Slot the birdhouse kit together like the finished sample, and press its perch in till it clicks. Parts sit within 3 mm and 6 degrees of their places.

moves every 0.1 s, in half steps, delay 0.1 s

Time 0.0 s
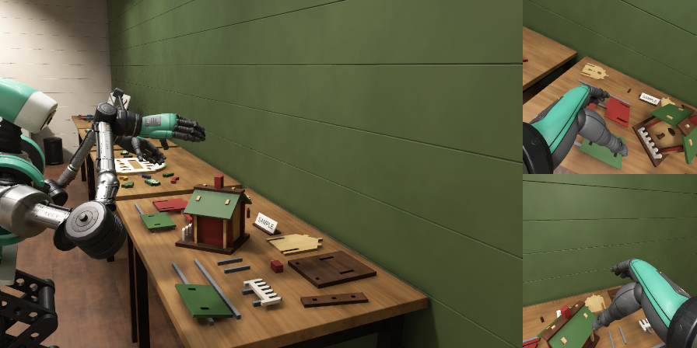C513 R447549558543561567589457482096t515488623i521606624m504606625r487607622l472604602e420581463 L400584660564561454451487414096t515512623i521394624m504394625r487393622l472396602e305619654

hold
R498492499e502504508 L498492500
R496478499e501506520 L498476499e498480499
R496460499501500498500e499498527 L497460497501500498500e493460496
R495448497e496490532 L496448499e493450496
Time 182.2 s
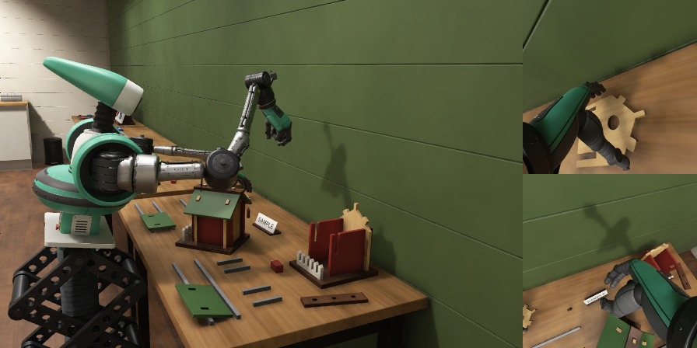C513 R513557627480584551591535477027t515525624i524568625m506568625r490540566l479539560e475569554 L477640735498600505435503424096t515527614i521379614m504379615r487378612l471382591e377582708

L498522500
L500516500e502500500
Le502496501
Lm500500501
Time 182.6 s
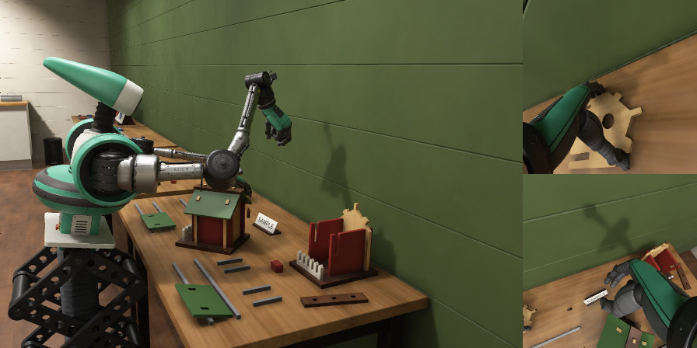C513 R513557627481584551591535477027t515525624i524568625m506568625r490540566l479539560e475569554 L477644735498600505435503424096t515527614i521379614m504378615r487377612l471382591e377583707

hold
L500500500
L498502500
L499504502
L499506504
hold
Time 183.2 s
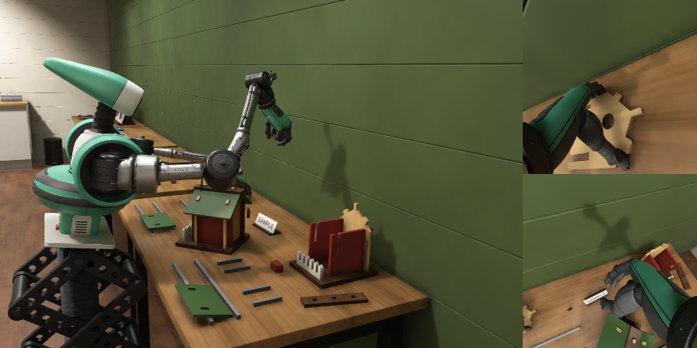C513 R513557627481584551591535477027t515525624i524568625m506568625r490540566l479539560e475569554 L477644735498600505435503424096t515527614i521379614m504378616r487377612l471382591e377583707

L498504500502500500500
Lr500501501
hold
Lt500496503i500504503m500506504r500505504l501504504
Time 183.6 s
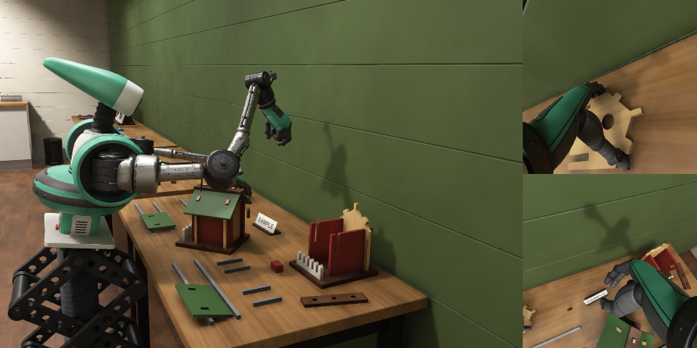C513 R513557627480584551591535477027t515525624i524568625m506568625r490540566l479539560e475569554 L477644735498600505435503424096t515528614i521379614m504378616r487378612l471382591e377583707

Lt500495504r500506504
Li500504503m500506503r500501500l500504504
Lt499498501i500504503m500507504l500505504
Lt499500499i500504503m500507504l500505504
Li500505503l500505503
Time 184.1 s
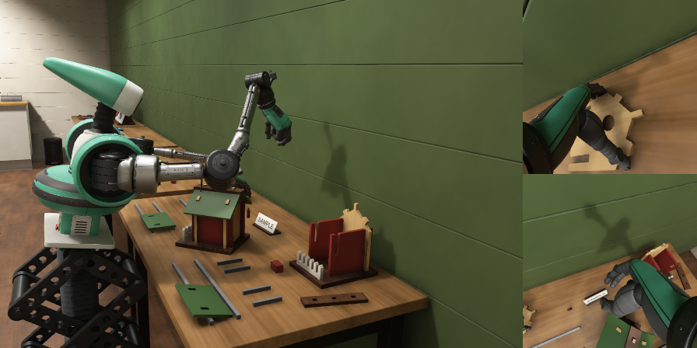C513 R513557627481584551591535477027t515525624i524568625m506568625r490540566l479539560e475569554 L477644735498600506435503424096t516527615i521384618m504382619r487379613l472387596e377583707

Li500505503m500508504l500504503
L498510500m500509503l500506504
Li500500499m500509504
Lm500509504l500505503
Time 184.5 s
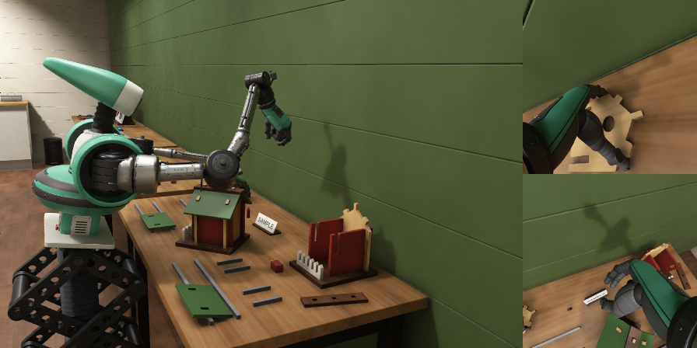C513 R513557627481584551591535477027t515525624i524568625m506568625r490540566l479539560e475569554 L477643735499600507435505424096t515528614i521388621m504384621r487379613l472393601e377583708

Li500499500
Li500498499m501505501l500499500
Lt500494503i500502501m501507501l500497498
Lt500488505i500506501m501509501r500501501
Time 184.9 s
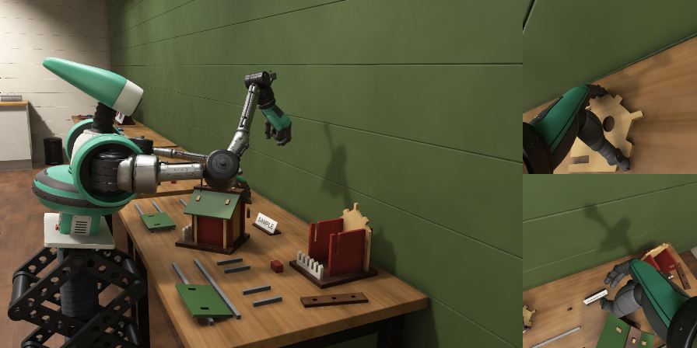C513 R513557627481584551591535477027t515525624i524568625m506568625r490540566l479539560e475569554 L477643735500600507435505424096t515528614i521386620m503384622r487379613l472397603e377583708

Lt500484507i500508503m500512503r500502501l500498499
Lt500487505i500508503m500513503
Lt500487505i500510504m500515504r500502501l500499499
Lt499487504i500511504
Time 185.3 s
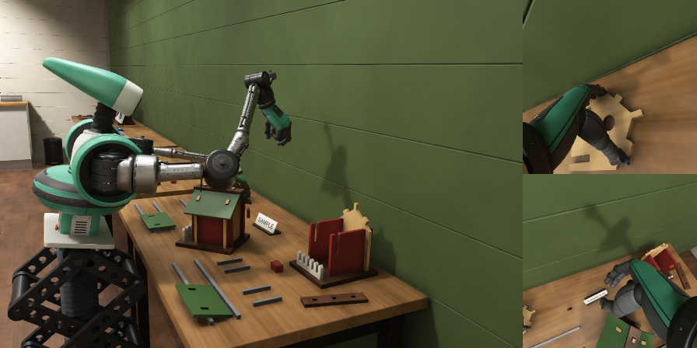C513 R513557627481584551591535477027t515525624i524568625m506568625r490540566l479539560e475569554 L477643735499600506435504424096t516523617i521387620m504384622r487381613l472396602e377583707

Lm500516504
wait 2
L499512502
L499510502t498488504
hold
L498508500
L498506500
hold
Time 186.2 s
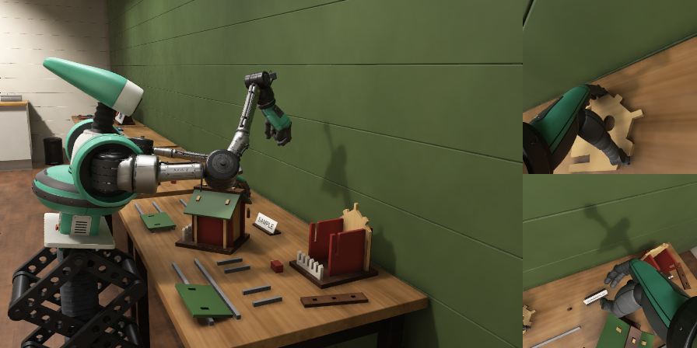C513 R513557627481584551591535477027t515525624i524568625m506568625r490540566l479539560e475569554 L477643735499600506435504424096t516523617i521388621m504385622r487382614l472396602e377583708

L498504500t498489503m501515503
L498502500
L498500500
hold
L498498500498500499500t497491503i499511504
L498496500495500497500
L499492502495500497500
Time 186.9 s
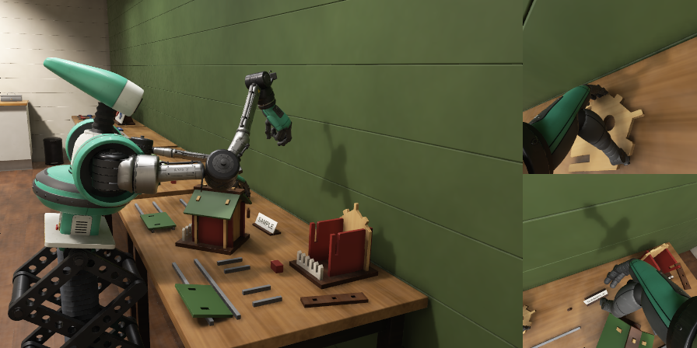C513 R513557627480584551591535477027t515525624i524568625m506568625r490540566l479539560e475569554 L477643735499600505435503424096t516523617i521388621m504385622r487382614l472396602e377583708

L499488502493500496500
L499484502490500492500
L497480503485500489500
L493472506480500485500
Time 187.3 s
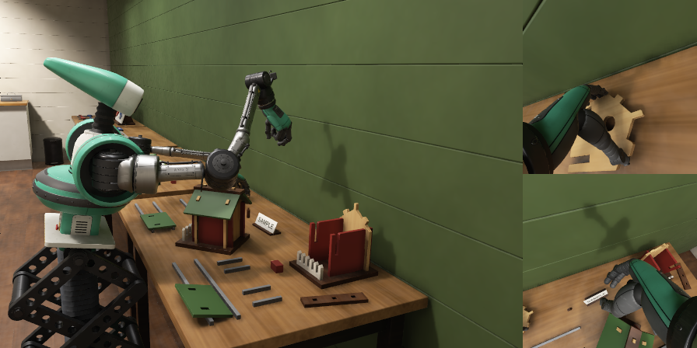C513 R513557627480584551591535477027t515525624i524568625m506568625r490540566l479539560e475569554 L477640735504600498435501424096t516523617i521388621m504385623r487382614l472396602e375582708

L490466509474500480500
L489462513472500478500i500511503m500516503
L488462516470500479500
L486466518470500479500
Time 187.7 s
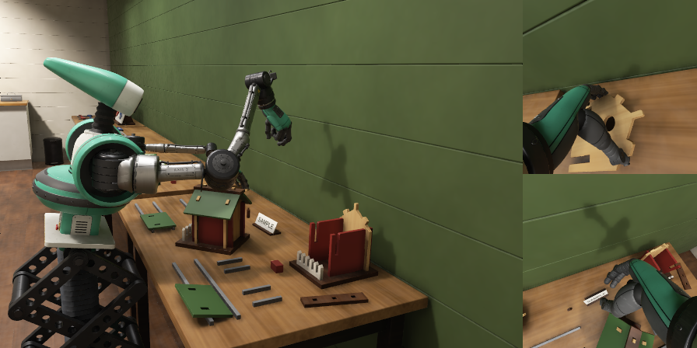C513 R513557627480584551591535477027t515525624i524568625m506568625r490540566l479539560e475569554 L476633737518596479435496424096t516523617i521389621m504386623r487382614l472396602e368581710

L486468518472500478500
L485468520472500478500
L483470521470500479500
L482472525470500479500
